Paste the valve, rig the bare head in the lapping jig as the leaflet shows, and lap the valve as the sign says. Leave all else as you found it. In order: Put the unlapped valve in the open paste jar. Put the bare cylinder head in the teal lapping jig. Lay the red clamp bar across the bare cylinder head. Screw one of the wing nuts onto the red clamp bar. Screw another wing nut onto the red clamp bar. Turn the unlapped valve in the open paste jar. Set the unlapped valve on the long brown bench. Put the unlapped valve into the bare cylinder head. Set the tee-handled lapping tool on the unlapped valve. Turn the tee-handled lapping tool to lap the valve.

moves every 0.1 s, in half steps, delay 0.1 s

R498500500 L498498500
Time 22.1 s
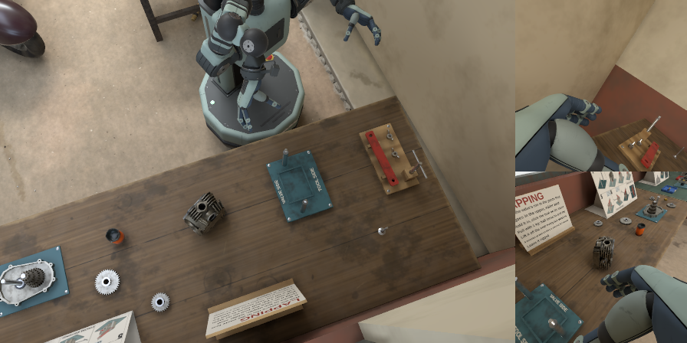C572 R496770375554574460420529447081t513490603i518589604m503590605r489590602e478766462 L574794451492514401400499508081t513510603i518411604m503411605r489410602e582783552

Rm500499500
Ri498500500m500484499r500491501
Ri496500500m500463488r500464495
Ri496500500m501452468r502446473
Ri497500500m502463463r502455456
Rm502483472r502478459
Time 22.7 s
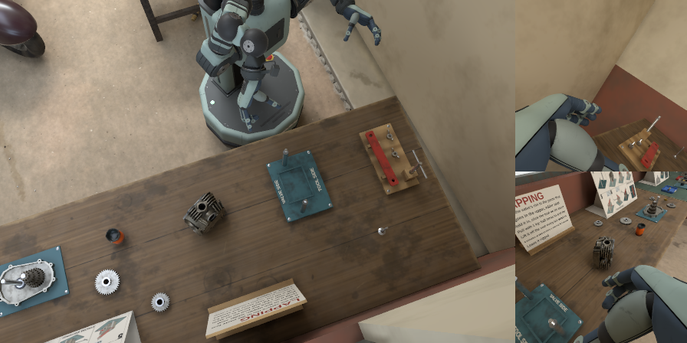C572 R496770375554574460420529447065t513490603i514589604m504546586r490544589e478766462 L574793451492514401400499508081t513510603i518411604m503411605r489410602e582783552

Rr501496477
Rm500498494
Rm500499496r500500497
R496496501
R496492501e500494500 L498492500e500494500
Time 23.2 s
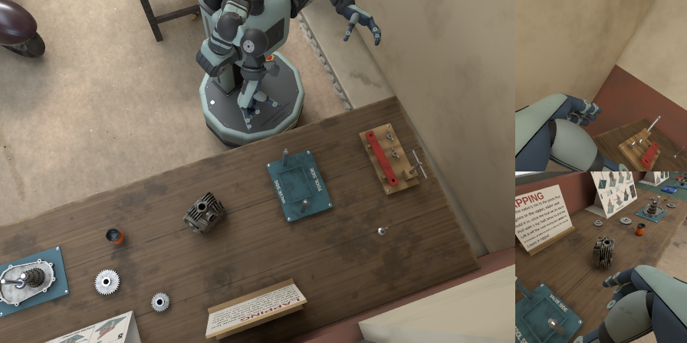C572 R496770375554574460420529447060t513489603i513589604m505536564r492533556e478766462 L574793451492514401400499508081t513510603i518411604m503411605r489410602e582783552

R498486500e502486500 L498486500e500486500
R499478502e502478500 L497478503e502478500
R499472502e502472500 L497472503e501472498
R496466501e502466500 L498466500e501466498
R498460500e502460500 L498460500e500460498
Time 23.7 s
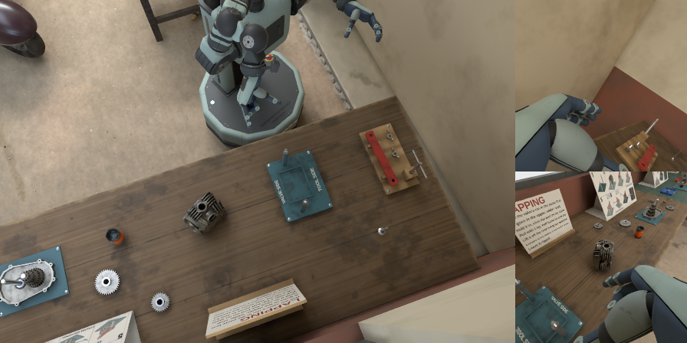C572 R496764375554574460420529447060t513489603i513589604m505536563r491533555e478760462 L574787451492514401400499508081t513510603i518411604m503411605r489410602e582777552

R498454500e497456497 L498454500e500456500
R498448500e492454494 L498446500e500456500
R496446501e488452493 L498444500e500456502
R496448501e493454496 L498448500e500456500
R498454500e500456498 L496454501e500456500
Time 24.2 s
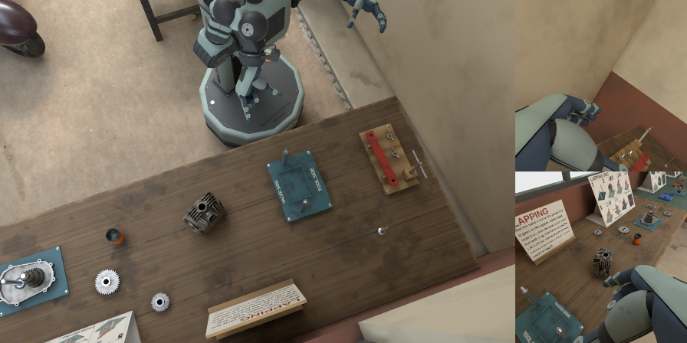C572 R496753375554574460420529447060t513489603i513589604m505536563r491533555e476750461 L574776451492514401400499508081t513510603i518411604m503411605r489410602e581768552

R498454500e500456498 L498454500e500456500
R498456500e500456498 L498454500e500456500
R498458500e502458501 L498458500e502458500
R498458500e502458500 L497458503e502458500
R499454502e500456498 L499456502e500458500
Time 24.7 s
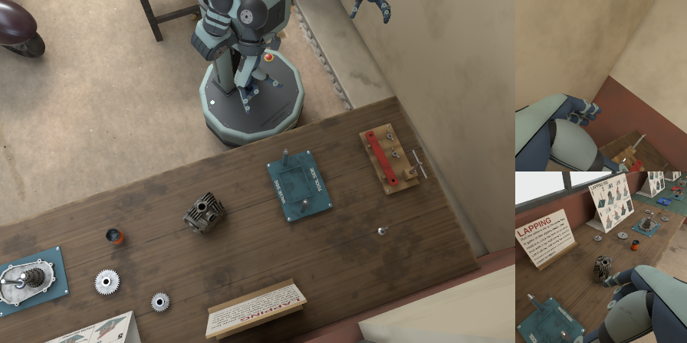C572 R496741375554574460420529447060t513489603i513589604m505536563r491533555e476739461 L574764451492514401400499508081t513510603i518411604m503411605r489410602e581756552

R497456503e501456498 L498456500e500456500
R496454501e500456498 L496454501e500456498
R498456500e502456500 L496454501e501456498
R498454500e500456498 L498454500e501456498
R496456501e502456500 L498456500e502456500
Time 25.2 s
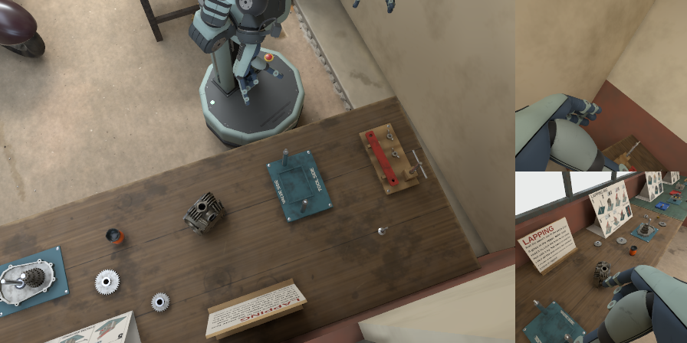C572 R496730375554574460420529447060t513489603i513589604m505536563r491533555e476727461 L574753451492514401400499508081t513510603i518411604m503411605r489410602e581745552

R496458501e502456500 L498456500e500456500
R498458500e504458501 L496456501e500456500
R499454502e500456498 L497454503e500458500
R499454502e500456498 L499454502e502458500
R496456501e502456500 L498456500e501458498
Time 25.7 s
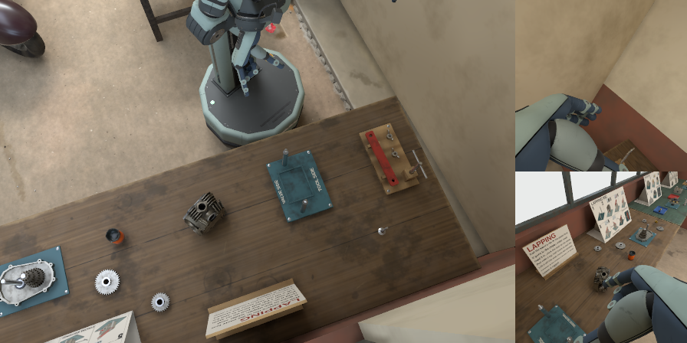C572 R496718375554574460420529447060t513489603i513589604m505536563r491533555e476716461 L574741451492514401400499508081t513510603i518411604m503411605r489410602e581734552

R496456501e500456498 L498454500e500456498
R498456500e500456498 L496456501e500456498
R498456500e502458500 L496456501e501456498
R496456501e502456500 L496456501e501456498
R496454501e500456498 L498454500e500456500
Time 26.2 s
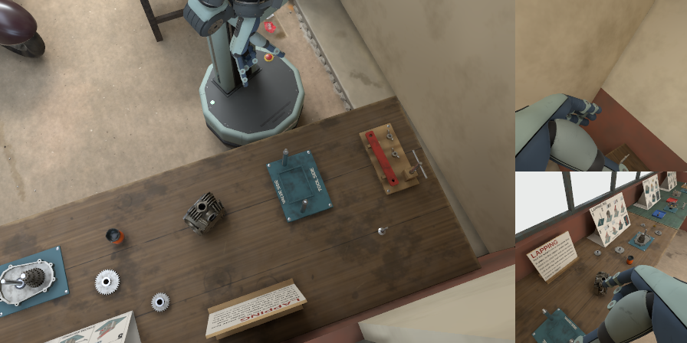C572 R496706375554574460420529447060t513489603i513589604m505536563r491533555e476702461 L574729451492514401400499508081t513510603i518411604m503411605r489410602e581720552

R498456500e502456500 L498456500e500456500
R499456502e502456500 L498456500e502456500
R497456503e502456500 L497456503e502456500
R496456501e502456500 L497456503e502456500
R496454501e500456498 L496454501e500456500
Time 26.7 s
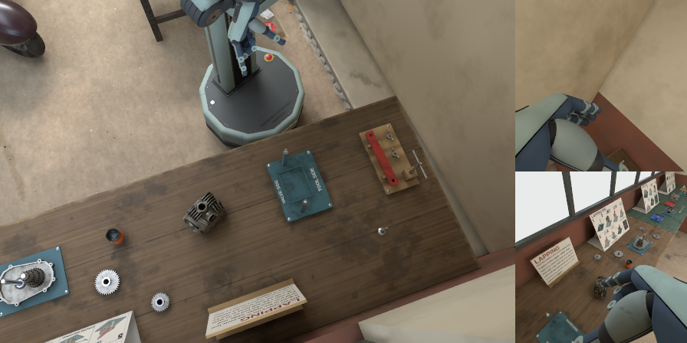C572 R496694375554574460420529447060t513489603i513589604m505536563r491533555e476691461 L574718451492514401400499508081t513510603i518411604m503411605r489410602e581708552

R498456500e500456498 L498454500e501456498
R498456500e502458500 L498454500e501458498
R498454500e500456498 L498454500e502456500
R497454503e500456498 L496454501e500456500
R497456503e501458498 L496456501e500456500
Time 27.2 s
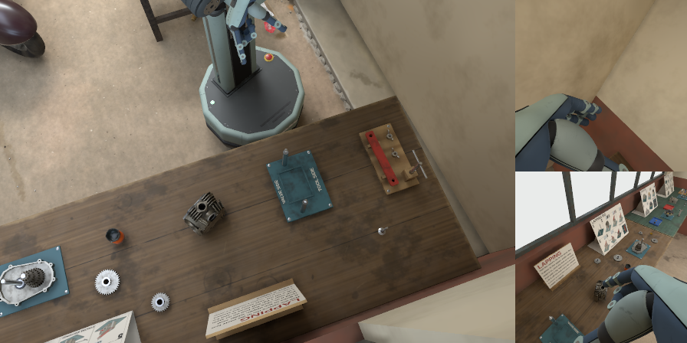C572 R496684375554574460420529447060t513489603i513589604m505536563r491533555e476682461 L574707451492514401400499508081t513510603i518411604m503411605r489410602e581699552

R496458501e502458500 L496458501e501458498
R496458501e502458500 L498458500e501458498
R496462501e507460502 L498462500e501458498
R498468500e514462505 L497466503e501458498
R498474500e512470505 L497474503e501468498
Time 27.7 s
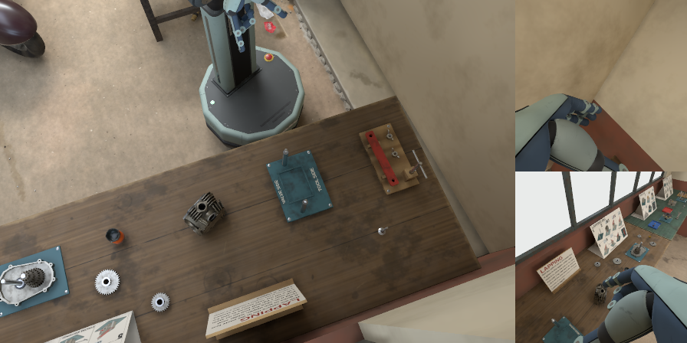C572 R496673375554574460420529447060t513489603i513589604m505536563r491533555e478669462 L574696451492514401400499508081t513510603i518411604m503411605r489410602e581686552

R499482502e504480501 L498480500e501480498
R497490503e500490498 L498488500e501490498
R496494501
hold
hold
hold
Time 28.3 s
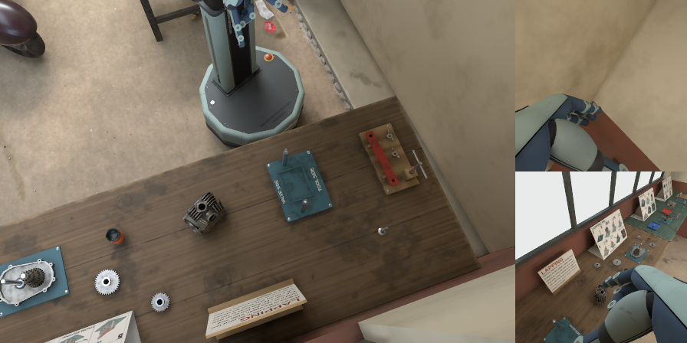C572 R496670375554574460420529447060t513489603i513589604m505536563r491533555e478666462 L574694451492514401400499508081t513510603i518411604m503411605r489410602e582683552

B501500501
B507498505
B517496513
B528494521
B538492528
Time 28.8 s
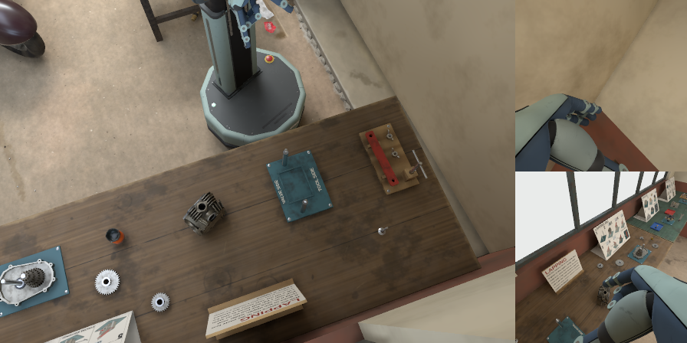C572 R500670373555574461422529445060t513489603i513589604m505536563r491533555e480666459 L577693451495514401400500505081t513510603i518411604m503411605r489410602e582683551

B546490534
B552489539
B555489542
B557489543
B556489542
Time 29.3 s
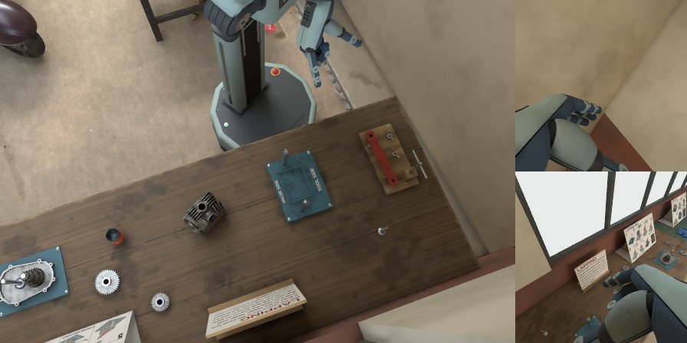C572 R537671351560574470431529434060t513489603i513589604m505536563r491533555e505666434 L601694439509515402400499490081t513510603i518411604m503411605r489410602e591683540

B553489540
B547490536
B540492531
B531494524
B521495516
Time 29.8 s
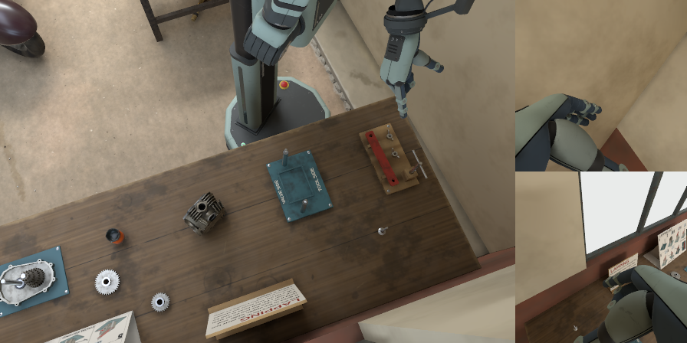C572 R567671339563574477439529426060t513489603i513589604m505536563r491533555e523666419 L620694434521515403402499479081t513510603i518411604m503411605r489410602e598683534

B510497507
hold
hold
hold
hold
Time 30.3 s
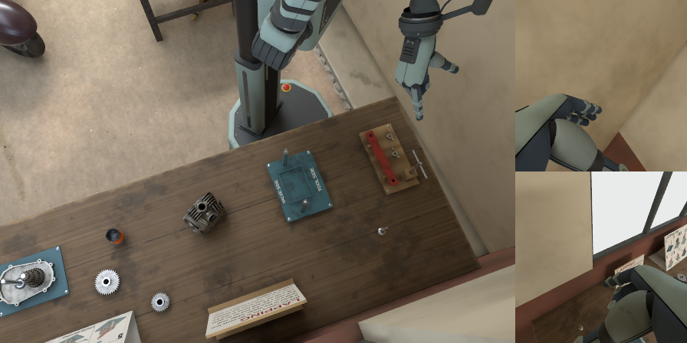C572 R571670339564574478440529425060t513489603i513589604m505536563r491533555e528666416 L622693434523514404403499477081t513510603i518411604m503411605r489410602e599683533

hold
hold
hold
hold
R492498502
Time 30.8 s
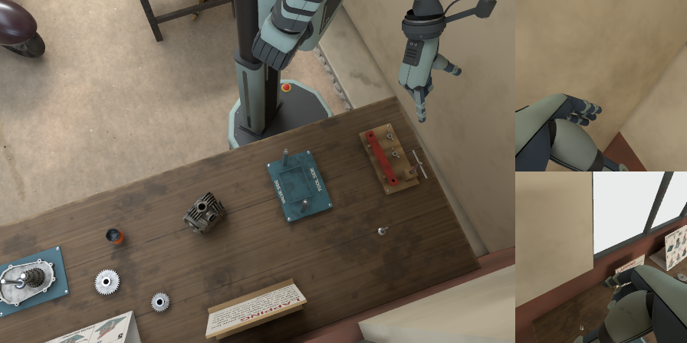C572 R572671338563574478440529425060t513489603i513589604m505536563r491533555e528666415 L624694434523514404403499477081t513510603i518411604m503411605r489410602e600683532

R498502499 L496498501
R511510493504498499500
R523520484507494496500
R535532475509490494500
R544544469512488491500e507500469
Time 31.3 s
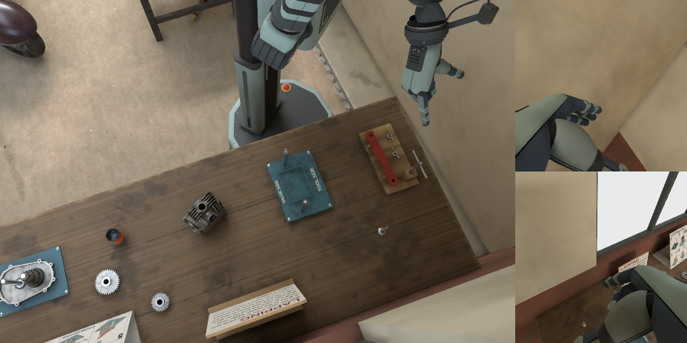C572 R576674336566574483444533424060t513489603i513589604m505536563r491533555e529666412 L624694434523514404403499477081t513510603i518411604m503411605r489410602e600683532

R555556466516484490500e504500460
R565568463519482487500e508504449
R574582459521482485500e512508439
R582594455522484482500e512512433
R584606457524484480500e513516429
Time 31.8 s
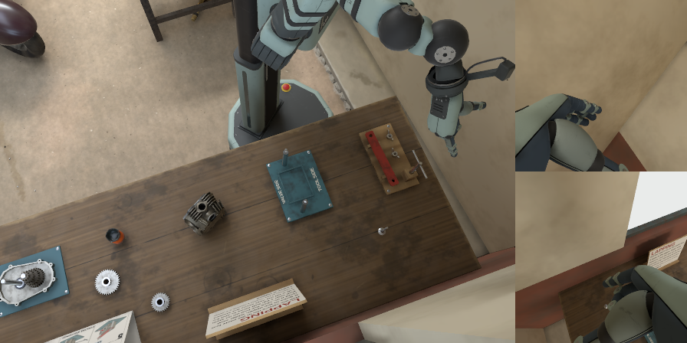C572 R595693326575566506460552424060t513489603i513589604m505536563r491533555e531667398 L623693434523514404403499477081t513510603i518411604m503411605r489410602e600683532

R583616461523486476500e514522422
R578624464521490476500e511530419
R572632468519494477500e510536415
R564638474519496477500e507542412
R554642478515500478500e505550410
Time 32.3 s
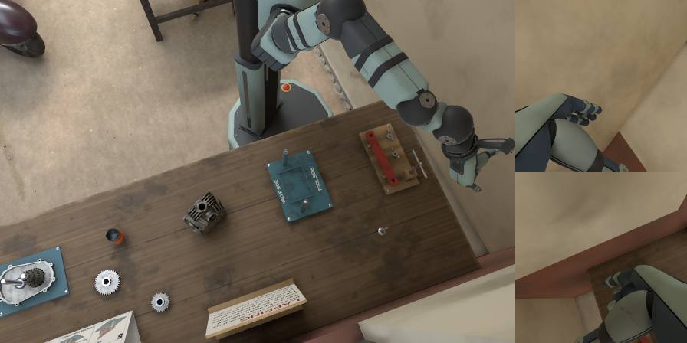C572 R615722318584549524478570432060t513489603i513589604m505536563r491533555e534673382 L623693434522514404403499477081t513510603i518411604m503411605r489410602e600683532

R544644485512504481500e501558411
R531644492509508485500e495564415
R519642503505508488500e492570416
R510638516500508490500e489576420
R502628524494506491500e486582425
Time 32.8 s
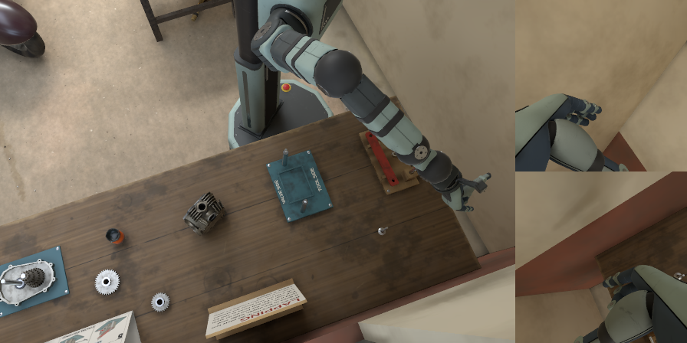C572 R625762317591534524486578440060t513489603i513589604m505536563r491533555e532692355 L623693434522514404403499477081t513510603i518411604m503411605r489410602e600683532

R492616527490508494500e479586433
R481598523485508498500e473586441
R469580518482508500500e467584448
R459562508476510504500e460580456
R448546498473510509500e456576463
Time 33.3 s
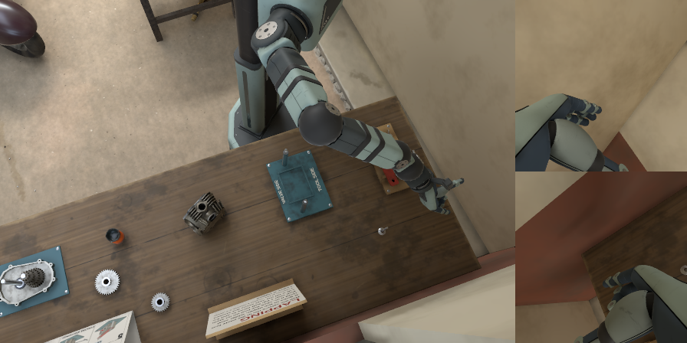C572 R621785321593535514484571432060t513489603i513589604m505536563r491533555e526709342 L623693434522514404403499477081t513510603i518411604m503411605r489410602e600683532

R441530488470510512500e452568471
R437516478468508512500e449560478
R431504472466508514500e446556482
R428496466465510517500e446552489
R427486462465510517500e451538492
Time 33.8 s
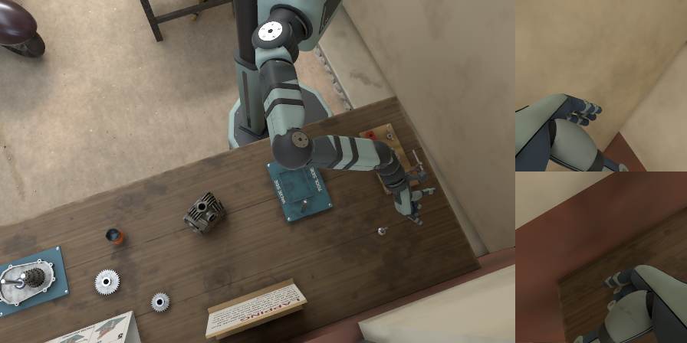C572 R605791315589546495471547416060t513489603i513589604m505536563r491533555e512726335 L623693434522514404403499477081t513510603i518411604m503411605r489410602e600683532

R429482462465508517500e452530495 L499500502
R431478463467508518500e456526498
R434476467471508517500e459522500
R441474469473506517500e464514503
R451476475477506514500e472512503
